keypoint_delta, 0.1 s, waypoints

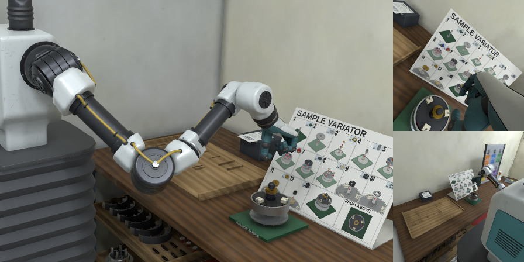R 239 561 1441, 2 100 2, 79 -3 61, 16, tips 17 25 107, 17 69 107, 6 44 74, -10 40 66, -21 39 60. Base. Camera 761, 1 32 95, 100 -4 0

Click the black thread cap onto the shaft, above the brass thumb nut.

done
